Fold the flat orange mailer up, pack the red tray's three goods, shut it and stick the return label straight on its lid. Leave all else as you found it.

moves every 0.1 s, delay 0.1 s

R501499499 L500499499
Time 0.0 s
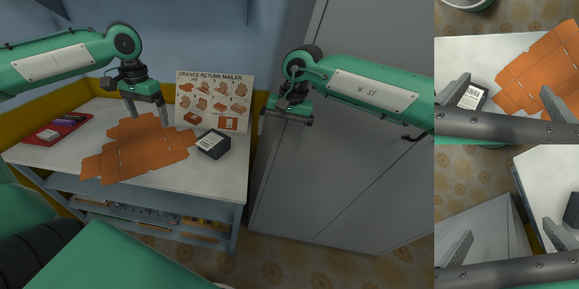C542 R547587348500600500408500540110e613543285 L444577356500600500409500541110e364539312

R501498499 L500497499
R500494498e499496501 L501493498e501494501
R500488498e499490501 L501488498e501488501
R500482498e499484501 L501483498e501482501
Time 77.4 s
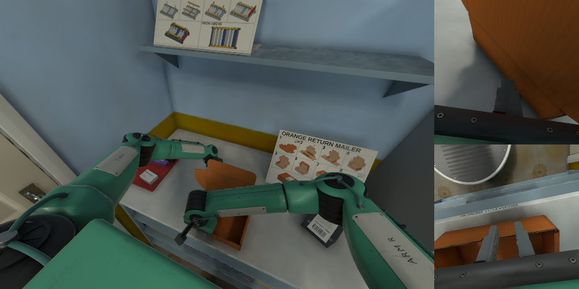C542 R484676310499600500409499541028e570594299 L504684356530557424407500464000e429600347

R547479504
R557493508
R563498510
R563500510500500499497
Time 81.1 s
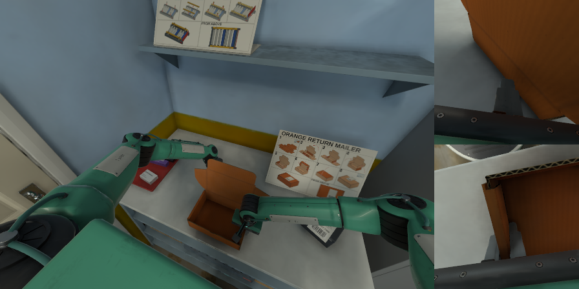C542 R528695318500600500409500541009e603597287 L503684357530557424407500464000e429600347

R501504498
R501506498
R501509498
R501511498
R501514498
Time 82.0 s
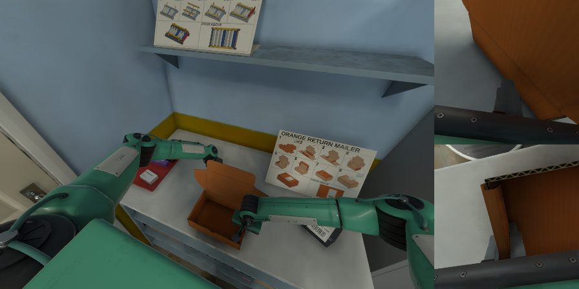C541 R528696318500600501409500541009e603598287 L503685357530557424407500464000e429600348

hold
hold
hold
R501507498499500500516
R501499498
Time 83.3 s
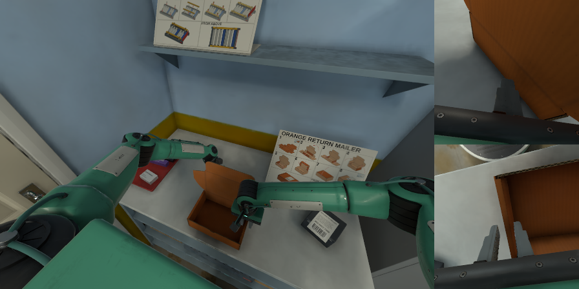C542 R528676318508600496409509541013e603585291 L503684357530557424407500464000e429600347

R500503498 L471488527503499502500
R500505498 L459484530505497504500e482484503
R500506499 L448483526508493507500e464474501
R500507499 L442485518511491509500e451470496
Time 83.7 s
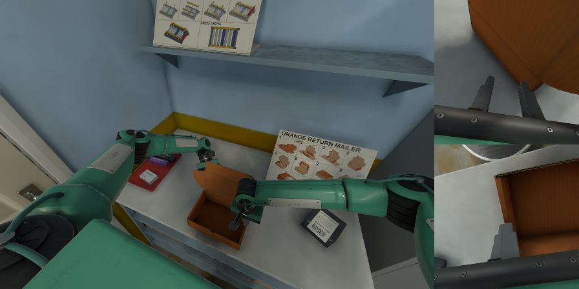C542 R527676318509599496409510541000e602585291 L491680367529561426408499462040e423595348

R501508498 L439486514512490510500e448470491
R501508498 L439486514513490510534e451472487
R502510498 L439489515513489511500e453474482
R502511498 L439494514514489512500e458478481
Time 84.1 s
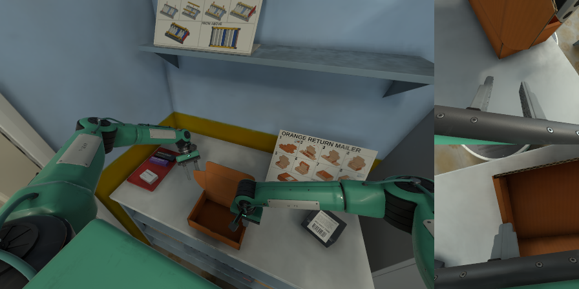C542 R528678319509600496409510541000e602586291 L466674375529577443415494448053e401582344

R502511498 L437498515515488513500e461481480
R502509498 L438501515515488513500
R502499498 L437505514515487513500
R503486495499501501540 L436506514516487513500
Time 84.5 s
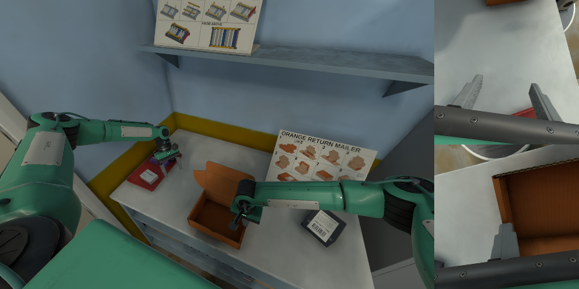C541 R528678319509600496409510541000e602586292 L442673382523590463425492434074e383573335

R503473484497505505540e518486493 L437505513516488513500e475491478
R506466472494511511540 L440504511515488513500e480492481
R521472468490516517524 L453502508513490511500e486496486
R535479472486521522500 L467501505509493508500
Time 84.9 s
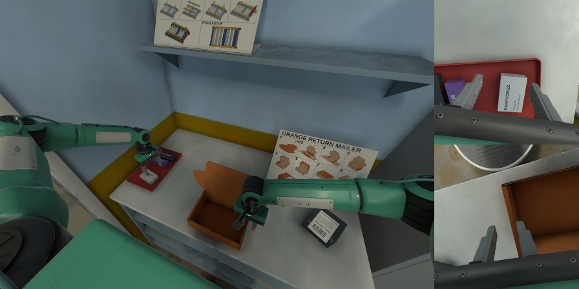C542 R529670314504600492411507546032e611582287 L414676387509599489441496420074e371569323

R542483482485523524500 L484500503504497504500
R541485493486524524500
R533487508487524524500
R524488522487525524500
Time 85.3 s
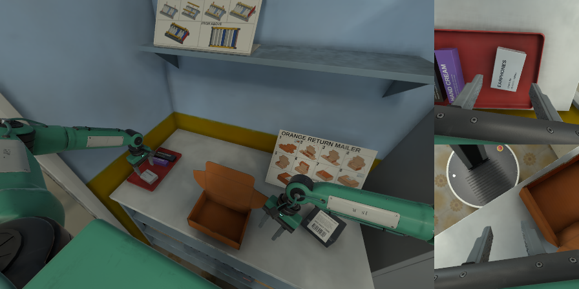C542 R544661305463590478433491574045e635586263 L401677390500600500448500414074e367569321

R517490533487525523500
R514491539488526523500
R513491543488526523500
R511491544489524522500e491523500
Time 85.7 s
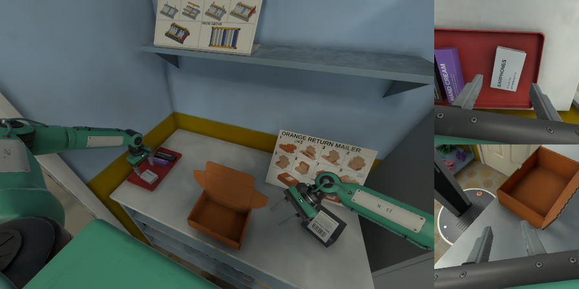C542 R553656319427567484470490595045e640596251 L401677390500600500448500415074e367569321

R498492547491516518500
R485494548493507512500
R477497537496499506500
R479499524499495502500
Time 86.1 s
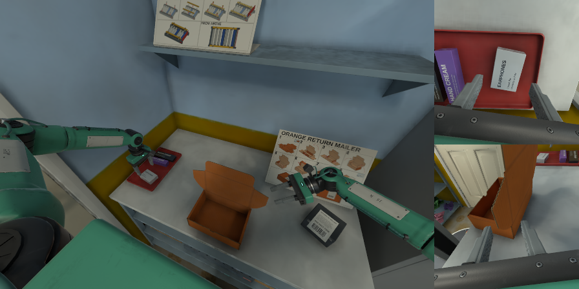C542 R553653339410544495495500600045e632604257 L401676391500600500448500415074e367569321

R487499510
R496498501501498500500
hold
hold
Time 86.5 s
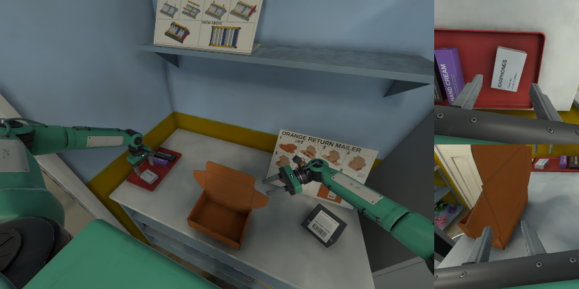C542 R548653345410542491490501599045e625605265 L401677390500600500448500415074e367569320

hold
hold
R499500499
hold
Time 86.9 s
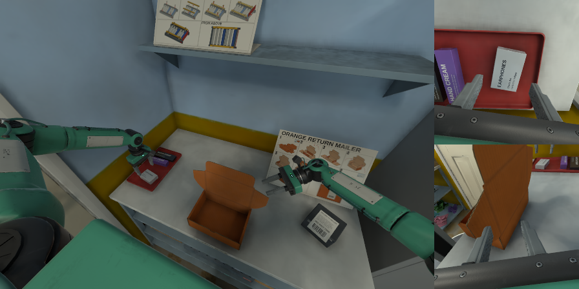C542 R548653346410542490490501599045e625605265 L401677390500600500448500415074e367569320

hold
hold
L499511498501501500500
L499523498
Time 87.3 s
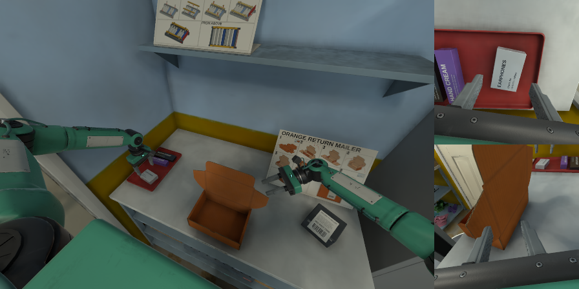C542 R547653346410542490490501599045e625605265 L401677390500600500448500415074e367569320

L499528498500501500500
R500499499 L500527499500501500500
L500524498e514509513
L500519498
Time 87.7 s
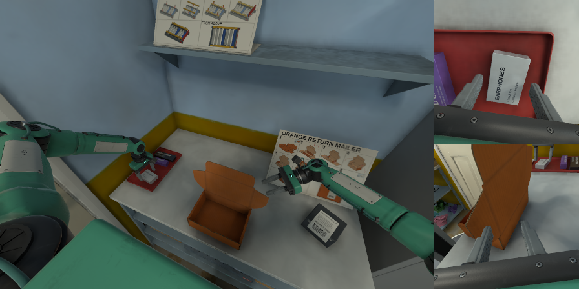C542 R547653346410542490490501599045e625605265 L401690390500600500447500415074e371573324

L500510499
hold
hold
L501498498500500501497
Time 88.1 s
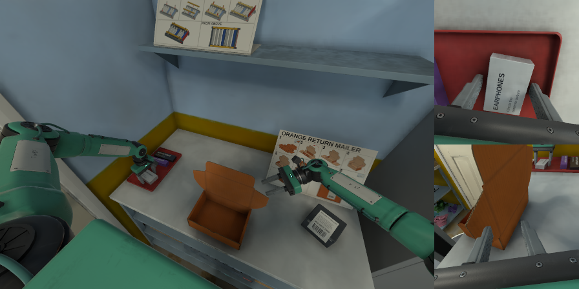C542 R547653346410542490490501599045e624606265 L401694390500600500447500415074e373575326

hold
hold
L500498499500500500497
hold
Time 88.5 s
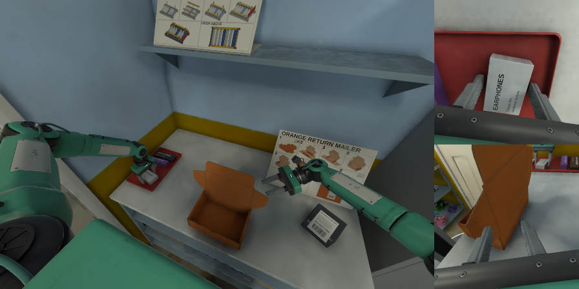C542 R547653346410542490490501599045e624606265 L401694390500600500447500415068e374575326

L500499499501500500497
hold
L500499499500500500497
L500498499
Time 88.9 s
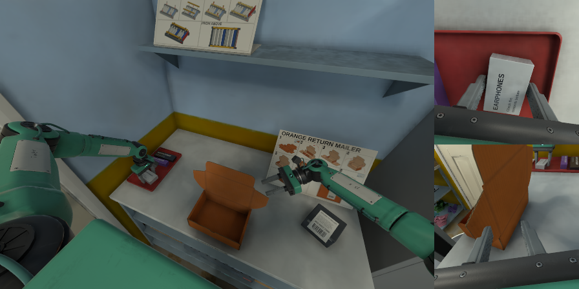C542 R547653346410542490490501599045e624606265 L401694390500600500447500415065e373575326

L501498499500500500497
hold
L501498498500500500497
hold
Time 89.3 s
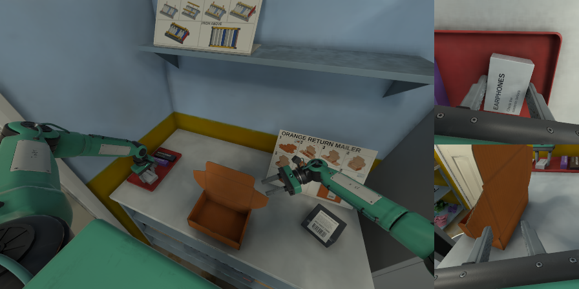C542 R547653346410542490490501599045e624606265 L401694390500600500447500415056e374575326

L500499499500500500497
hold
hold
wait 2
L501487498
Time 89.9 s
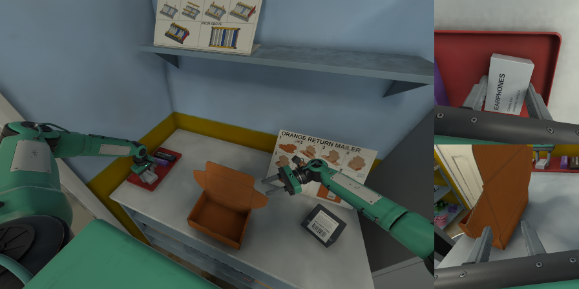C542 R547653346410542490490501599045e624606266 L401694390500600500447500415055e374575327

L502474497500501500500
L508460494500503500500
L517452488500506500500
L528456479500511500500
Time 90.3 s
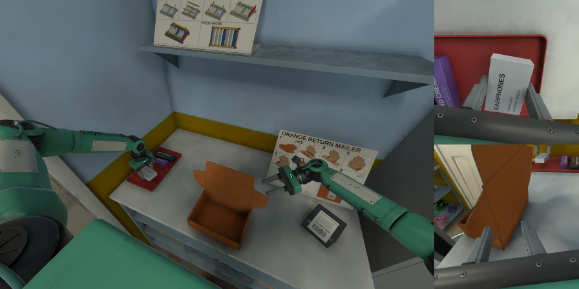C542 R547653345410542490490501599045e625606265 L403682388500600500444500417055e369571322

L536468469500516500500
L541483461500520500500e494494494
L543494457500522500500e500497500
L545499455499523500500e504500505
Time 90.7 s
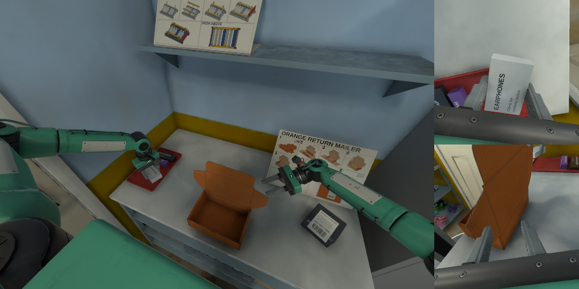C542 R547653346410542490490501599045e624606266 L416671377500600501428500431055e363567316

L545500456499522500500e508501510
L548499457499522499500e514502516
L549499461499521499500e518500521
L551499465500521500500
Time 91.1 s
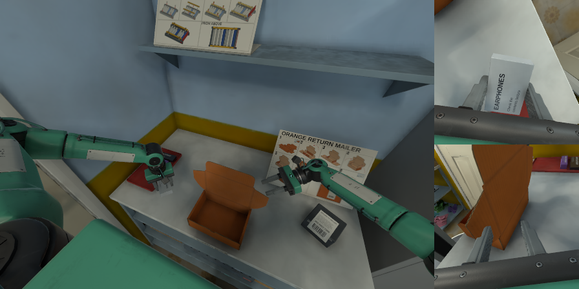C542 R547653346410542490490501599045e624605266 L438671357500600500407500462055e366567319

L554499468500520500500
L556499472500519500500e539504535
L556499474499518500500e548503537
L557498477499518500500e552505535
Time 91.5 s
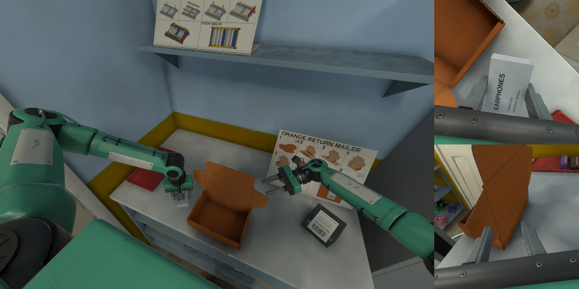C542 R547653346410542490490501599045e624606266 L462671344500600501400500492055e379569332

L558498478500518500500e555507532
L557499479500517499500e559507528
L558499478500517499500e561505525
L556499479500517500500e563506520
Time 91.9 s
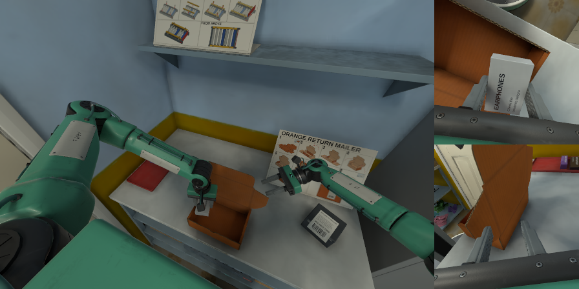C542 R547653346410542490490501599045e624605266 L487671335500600500402500518055e403570346

L553499480500516500500e561505515
L543499484500513500500e546507509
L531498488500509499500e532504505
L515498493500505499500
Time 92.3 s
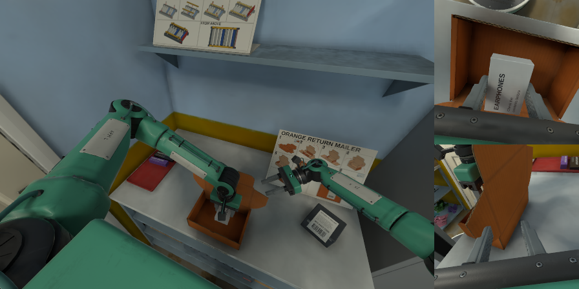C542 R547653346410542490490501599045e624605265 L507671327499600500408499539055e426573353

hold
L499499500
hold
hold
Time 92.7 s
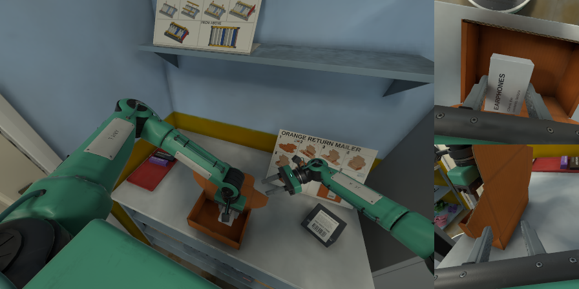C542 R547653346410542490490501599045e624605265 L510670326500600500409500541055e431573354

hold
hold
L499500500
hold
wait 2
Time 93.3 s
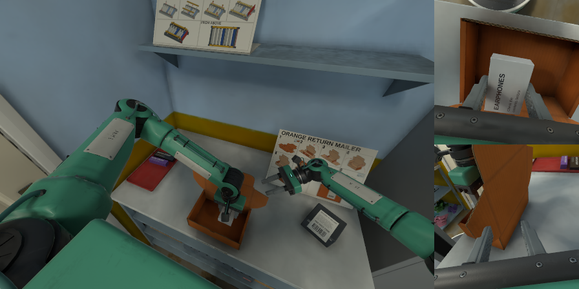C542 R547653346410542490490501599045e624605265 L509670327500600500409500541055e431573354

L500507500
L501517500
L501529500
L500536501
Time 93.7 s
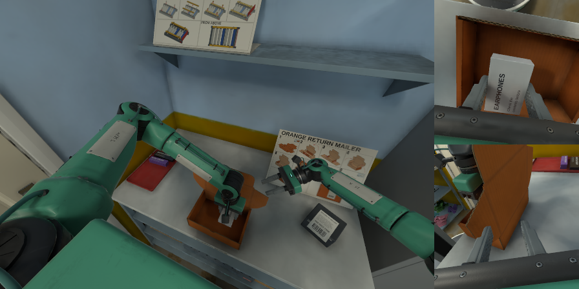C542 R547653346410542490490501599045e624605266 L510676327500600500409500541055e432575354

L499536501e509521497
L499532499e510518497
L500523499
L500515499
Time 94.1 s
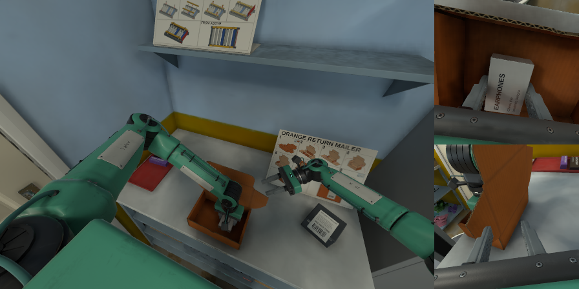C542 R547653346410542490490501599045e624605265 L510691327500600500409500541055e435585352

L499506499
L499501499500500500515
L500500499
hold
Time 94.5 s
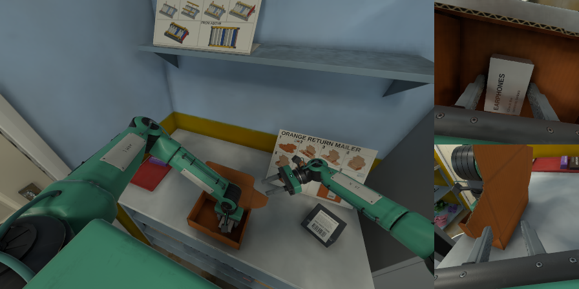C542 R547653346410542490490501599045e624605266 L510694327500600500409500541068e436587352

hold
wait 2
L500487499
L500473499
L499460499e493476504
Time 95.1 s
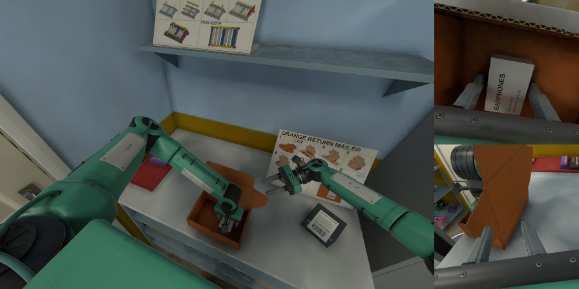C542 R547653346410542490490501599045e624605265 L510692327500600500409500541070e435587352

L496456500500501500470e490471504
L481460506500506500500
L464471511500511500500
L449485516500515500500
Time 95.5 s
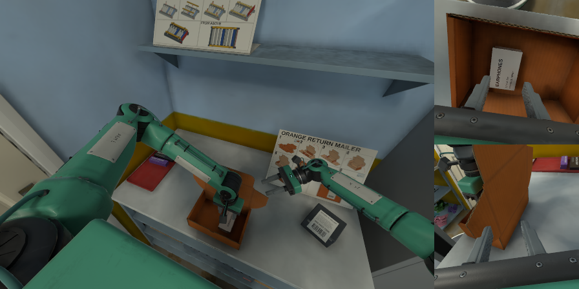C542 R547653346410542490490501599045e624605266 L508677328500600500410500543051e428575353

L442495519500518500500
L439499520500519501500e438495479
L441499520500519501500e439499474
L441500521500519500500e442501469
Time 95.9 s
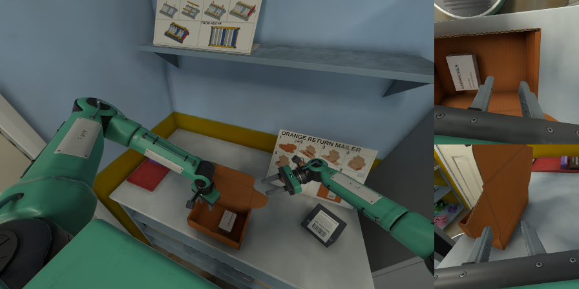C542 R547653346410542490490501599045e624605265 L487671336501600500422500563040e403569347

L442500523500520500500e448498468
L444500527500520501500e457496470
L447501532500520501500e464501471
L451501538500521500500
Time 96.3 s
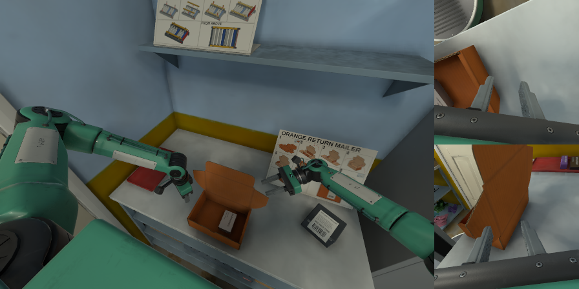C542 R547653346410542490490501599045e624605266 L458672348500600500447500585040e380568333

L454502543501521500500
L461502547501521501500
L465503551500521501500
L471503554500520500500
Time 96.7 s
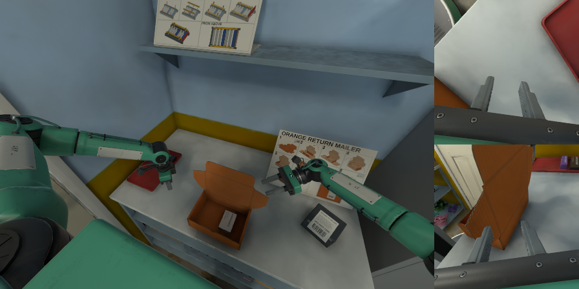C542 R547653346410542490490501599045e625606266 L438673366500600500475500597040e371569324

L473503557501519500500
L475503558501519501500e522503520
L476503557501519501500e526505522
L478502557501519501500e528511521
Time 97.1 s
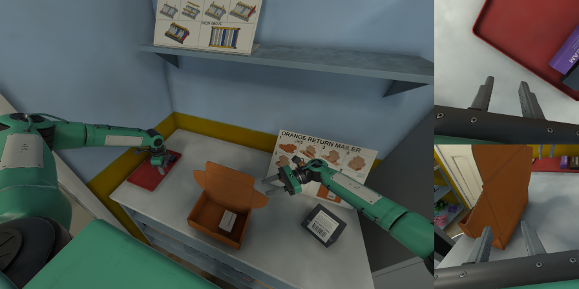C542 R547653346410542490490501599045e625605266 L426675391500600499503501600040e376569329

L479502553501518501500e532514523
L483502542501515500500
L488501530501511500500
L494500515501506501500
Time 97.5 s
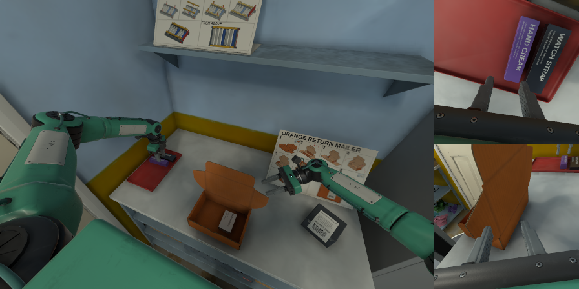C542 R547653345410542490490501599045e624605265 L416677413501600499528501596040e387574337

hold
hold
hold
hold
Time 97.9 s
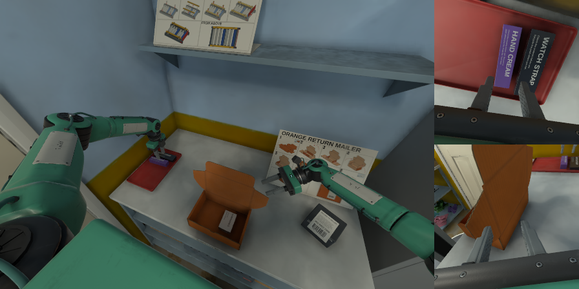C542 R547653345410542490490501599045e625605265 L415677417500600500533500594040e390576339

hold
L502498498
hold
hold
hold
